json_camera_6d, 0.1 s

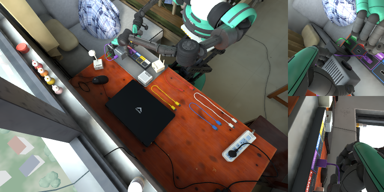R -99 -361 1037, -65 70 29, 48 68 -55, 15, tips 17 26 106, 17 68 108, 6 44 74, -10 41 66, -21 39 59. L -148 -304 977, -5 48 88, 54 75 -38, 67, tips 31 -8 124, 19 -91 125, 3 -88 126, -14 -85 121, -28 -81 109. Base. Camera 878, -3 -41 -91
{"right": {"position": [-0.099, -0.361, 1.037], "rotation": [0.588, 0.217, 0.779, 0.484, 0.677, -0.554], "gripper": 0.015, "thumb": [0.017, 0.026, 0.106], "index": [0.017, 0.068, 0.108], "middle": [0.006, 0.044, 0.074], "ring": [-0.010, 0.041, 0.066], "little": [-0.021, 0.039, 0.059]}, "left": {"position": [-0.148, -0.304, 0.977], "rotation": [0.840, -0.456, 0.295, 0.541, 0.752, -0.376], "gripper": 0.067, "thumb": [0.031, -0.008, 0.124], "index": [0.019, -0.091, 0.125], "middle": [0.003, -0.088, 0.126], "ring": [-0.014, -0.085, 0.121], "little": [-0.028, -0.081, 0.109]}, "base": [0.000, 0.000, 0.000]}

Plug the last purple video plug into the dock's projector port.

{"right": {"position": [-0.102, -0.371, 1.038], "rotation": [0.701, 0.236, 0.673, 0.365, 0.692, -0.623], "gripper": 0.015, "thumb": [0.017, 0.026, 0.107], "index": [0.017, 0.068, 0.108], "middle": [0.006, 0.044, 0.075], "ring": [-0.010, 0.041, 0.066], "little": [-0.021, 0.039, 0.059]}, "left": {"position": [-0.149, -0.298, 0.987], "rotation": [0.839, -0.455, 0.297, 0.541, 0.752, -0.377], "gripper": 0.052, "thumb": [0.024, -0.071, 0.099], "index": [0.020, -0.048, 0.117], "middle": [0.005, -0.064, 0.121], "ring": [-0.012, -0.076, 0.121], "little": [-0.028, -0.078, 0.109]}, "base": [0.000, 0.000, 0.000]}
